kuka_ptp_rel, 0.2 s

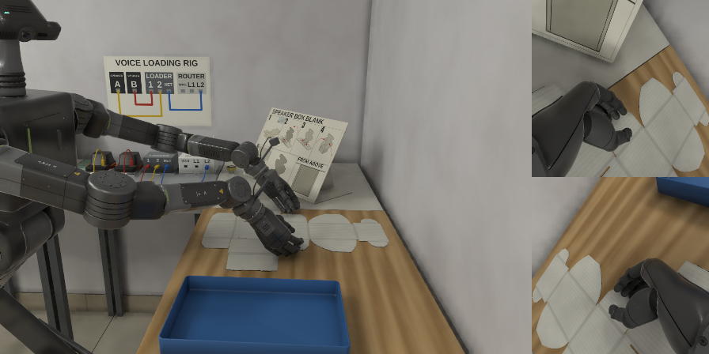R joints 76 -1 -86 48 44 -46 146, 699 95 40, 42 76 -50, 54 -65 -53, 22, tips 15 28 124, 21 66 126, 4 65 125, -12 66 122, -25 66 109. L joints 59 48 -59 73 54 -45 119, 676 326 40, 56 -65 -51, -40 -75 53, 22, tips 15 -28 124, 21 -66 126, 4 -65 125, -12 -66 122, -25 -66 109. Torso joints 271. Base. Camera 769 -998 555, -13 94 -31, 99 14 0

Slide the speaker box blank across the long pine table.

R: PTP_REL {A1 0.43, A2 0.31, A3 0.42, A4 0.73, A5 0.18, A6 -0.75, A7 -0.18}
R: GRIP(22.3)
L: PTP_REL {A1 0.40, A2 0.15, A3 0.23, A4 0.32, A5 0.23, A6 -0.67, A7 -0.12}
L: GRIP(22.0)
